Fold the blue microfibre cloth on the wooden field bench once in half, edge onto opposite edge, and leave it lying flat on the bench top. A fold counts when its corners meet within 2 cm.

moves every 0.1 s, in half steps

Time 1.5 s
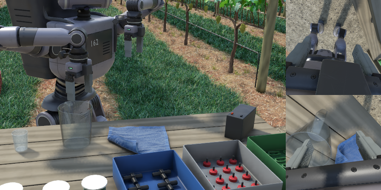C520 R445611560501600500546500589095e372559561 L492592645500600500454500411094e514540713

R500500500500500500460
R508498496500508500460
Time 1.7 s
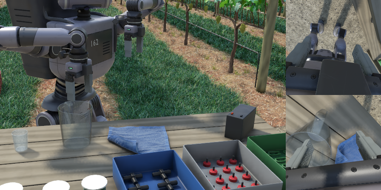C520 R445611560501600500546500589095e372559561 L492592645500600500454500411094e514540713

R522498493500522500460
R538496490500538500500
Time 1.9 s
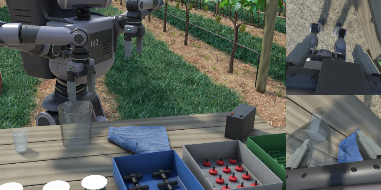C520 R448611559500600500555500583083e374556561 L492592645500600500454500411094e514540713

R550496486500552500500
R555496482499562497463
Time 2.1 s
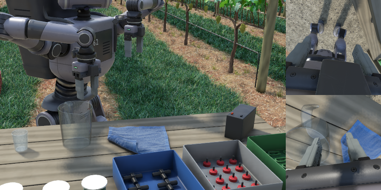C520 R453610557500600500571500570040e380550562 L492592645500600500454500411094e514540713

R558496480499566497500
R558498480499568497500
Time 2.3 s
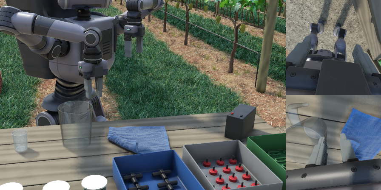C520 R460610555501600499586500550031e387545563 L492592645500600500454500411094e514540713

R557502482501568498500
R552504485501568498500
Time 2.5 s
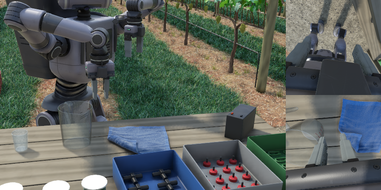C520 R466610553501600499596499527031e394541564 L492592645500600500454500411094e514540713

R548506483499568497500
R548508485499568497500
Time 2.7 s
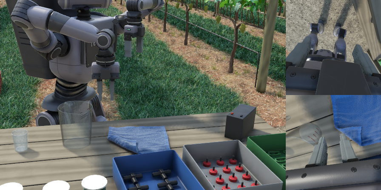C520 R471611551502600499600498502031e400539565 L492592645500600500454500411094e514540713

R546510485501568498500e550498503
R543512486501568498500e544510497
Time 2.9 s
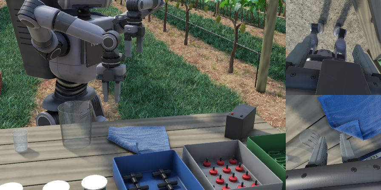C520 R476612550502600499597498477031e406538566 L492592645500600500454500411094e514540713

R539516486499568497500e537520492
R538518488499568497500e533524491
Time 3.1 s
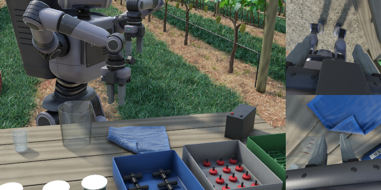C520 R480614548502600498588497453031e410540565 L492592645500600500454500411094e514540713

R536518489499568497500e534520493
R534520489501570498500e532520494
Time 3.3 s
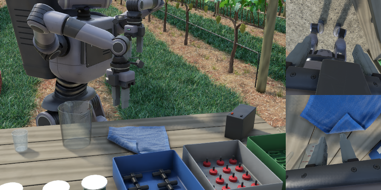C520 R484616547502600498574497433031e414543564 L492592645500600500454500411094e514540713

R529524489501570498500e531520496
R527526490501568498500e532514501
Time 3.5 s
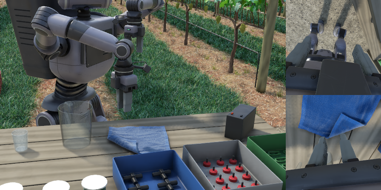C520 R487619546502600498554497416031e417545564 L492592645500600500454500411094e514540713

R526528492499568497500e531510503
R524530494499568497500e526518499
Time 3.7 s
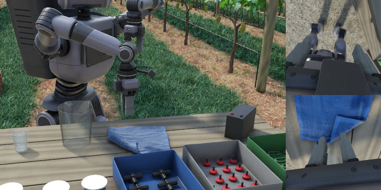C520 R490621545502600497531497405031e421546564 L492592645500600500454500411094e514540713

R522532493501568496500e524520498
R520534492501568496500e525514502
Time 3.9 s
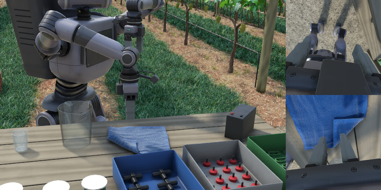C520 R492625544503600498506497400031e423548564 L492592645500600500454500411094e514540713

R517536495501568498500e525514502
R514540497501568498500e518520498
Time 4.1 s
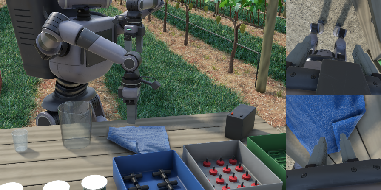C520 R494629544503600497481498402031e426550564 L492592645500600500454500411094e514540713

R510542497501568496500e516520497
R508542496501566496500e516514502
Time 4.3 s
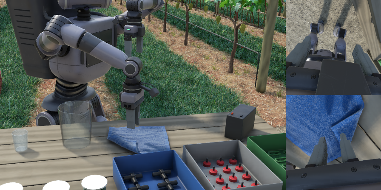C520 R495634544504600497458499409031e428552564 L492592645500600500454500411094e514540713

R507540498501562498500e520514503
R504540499500546500500
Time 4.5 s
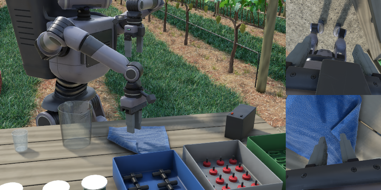C520 R496638544504600497439500421031e430553564 L492592645500600500454500411094e514540713

R503542499500522500500
R501530498
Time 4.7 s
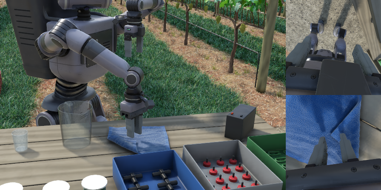C520 R496642543503600497435500424031e432555564 L492592645500600500454500411094e514540713

R500514500
hold
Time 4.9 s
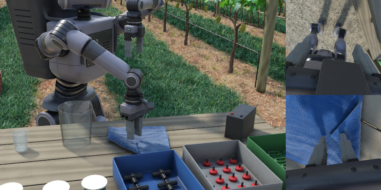C520 R496643543503600497435500424031e433556564 L492592645500600500454500411094e514540713

hold
hold
R501502498
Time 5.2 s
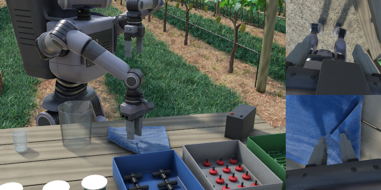C520 R496643543503600497435500424031e433556564 L492592645500600500454500411094e514540713

R499506496
R500510494
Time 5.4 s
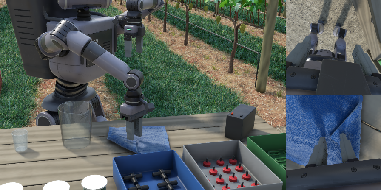C520 R496644543503600497435500424031e433557564 L492592645500600500454500411094e514540713

R500510494
R500510494
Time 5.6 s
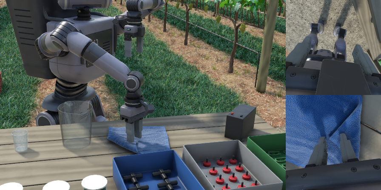C520 R496645542503600497435500424031e433557564 L492592645500600500454500411094e514540713

R499508496
R499510497
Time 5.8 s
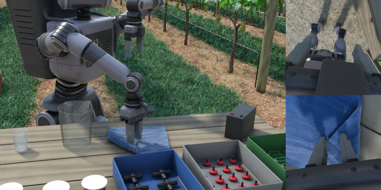C520 R496646542503600497435500424031e433558564 L492592645500600500454500411094e514540713

R500512500
R500512500
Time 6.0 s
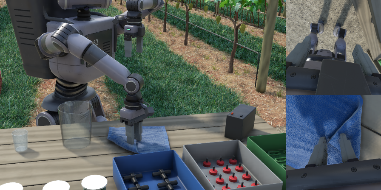C520 R496647542503600497435500424031e434559564 L492592645500600500454500411094e514540713

R500512500
R500512500
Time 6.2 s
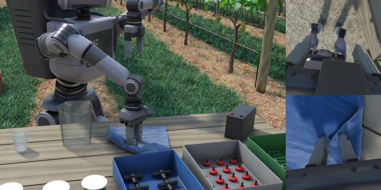C520 R496648542503600497435500424031e434559564 L492592645500600500454500411094e514540713

R500512500
R500500500
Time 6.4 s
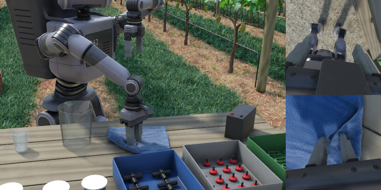C520 R496648542503600496435499424031e434560564 L492592645500600500454500411094e514540713

hold
hold
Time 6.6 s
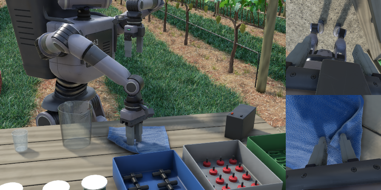C520 R496648542503600497435499424031e434559564 L492592645500600500454500411094e514540713

hold
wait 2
R500502500501500498470
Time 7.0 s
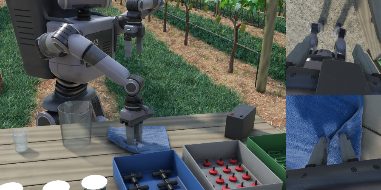C520 R496648542503600497435499424031e434559564 L492592645500600500454500411094e514540713

R500500500
hold
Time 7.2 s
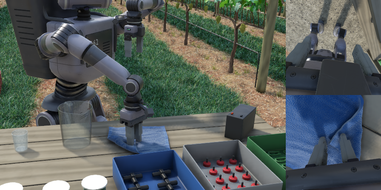C520 R496648542504600497435500424031e434559564 L492592645500600500454500411094e514540713

hold
hold
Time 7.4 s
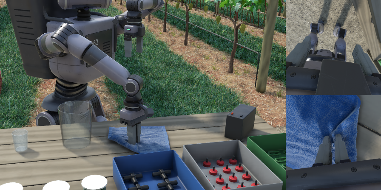C520 R496648541504600497435500424003e434559564 L492592645500600500454500411094e514540713

hold
hold
hold
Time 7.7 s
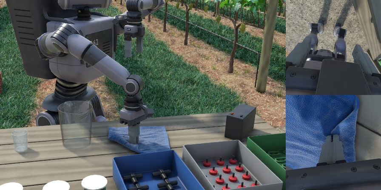C520 R496648542504600497435500424003e434559564 L492592645500600500454500411094e514540713

R493482491
R484466479
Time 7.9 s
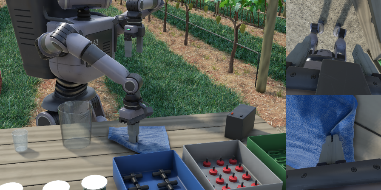C520 R495645540504600497435500424003e433558563 L492592645500600500454500411094e514540713

R465460460
R448470443
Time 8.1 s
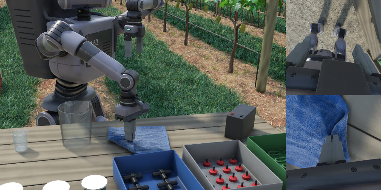C520 R490641536504600497435500424003e429557562 L492592645500600500454500411094e514540713

R443496435
R446520438
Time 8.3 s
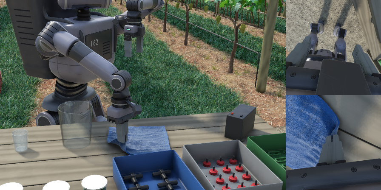C520 R484642529504600497435501424003e424557560 L492592645500600500454500411094e514540713

R459532455499502502500
R474532472497502501523
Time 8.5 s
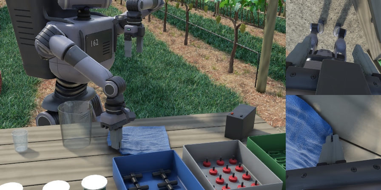C520 R480646524504600497435500424003e422559559 L492592645500600500454500411094e514540713

R490520488
hold
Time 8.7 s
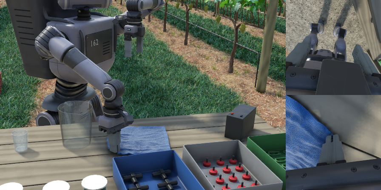C520 R479647523504600496435499424009e422561558 L492592645500600500454500411094e514540713

R500500500
hold
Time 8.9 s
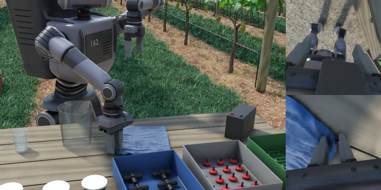C520 R479647523504600496435499424026e422561558 L492592645500600500454500411094e514540713

hold
R499500497
R490502488
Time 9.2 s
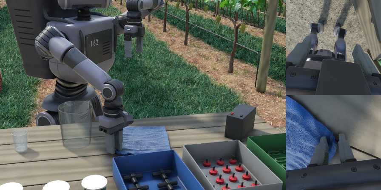C520 R479647523504600496435499424026e421561558 L492592645500600500454500411094e514540713

R477502475
R470500466
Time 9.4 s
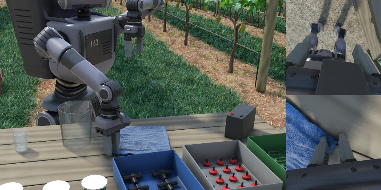C520 R476647520504600496434499424026e420561557 L492592645500600500454500411094e514540713

R470492466
R476478472
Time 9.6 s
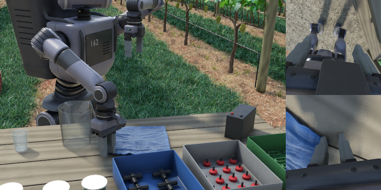C520 R473646516504600496434499424026e418562557 L492592645500600500454500411094e514540713

R485468482
R493478491
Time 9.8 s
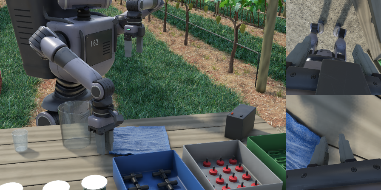C520 R472643515504600496434500424026e416561557 L492592645500600500454500411094e514540713

R499492497
hold
hold
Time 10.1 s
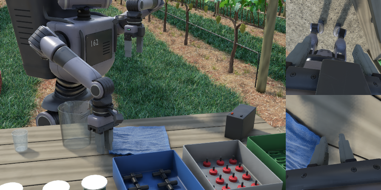C520 R472642514504600496434499424026e416561557 L492592645500600500454500411094e514540713

R511496517501496498504
R523492536501492498500
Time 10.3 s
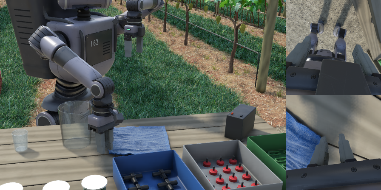C520 R472642516504600496435500424026e416560557 L492592645500600500454500411094e514540713

R535486557498482495500e492482504
R539484575497472490500
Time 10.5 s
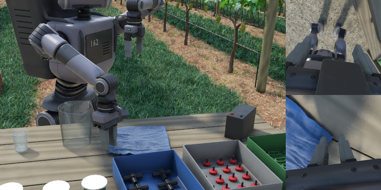C520 R476641521506600496440500420026e416558557 L492592645500600500454500411094e514540713

R542486589498468489500
R544488596498466489500
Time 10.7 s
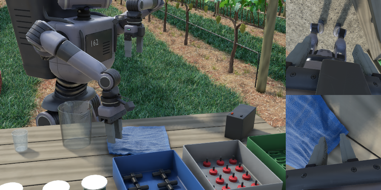C520 R480639531510599496450501413030e414555558 L492592645500600500454500411094e514540713

R543490600499466491500
R540494601499466491500
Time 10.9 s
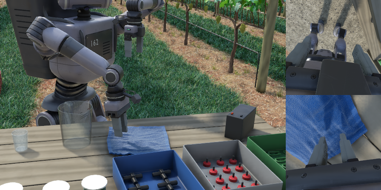C520 R485638541514599496461502408030e415552559 L492592645500600500454500411094e514540713

R536498600498464489500
R535502598498464489500
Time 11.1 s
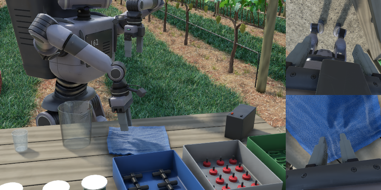C520 R489638552519598497474502403030e416550561 L492592645500600500454500411094e514540713

R532506590498466489500
R529510580500466489500
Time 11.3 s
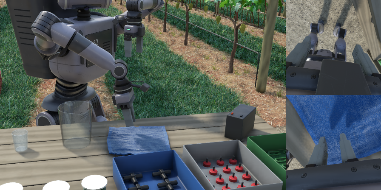C520 R493638562523597498487501401030e419548562 L492592645500600500454500411094e514540713

R521512567500466489500e513506500
R515516552499470491500e511510498
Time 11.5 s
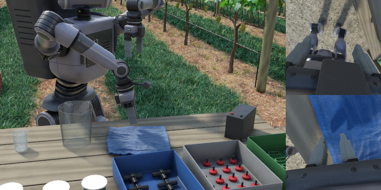C520 R495640570526596501500501400030e420549562 L492592645500600500454500411094e514540713

R511522534498480493500
R507524522499488496500
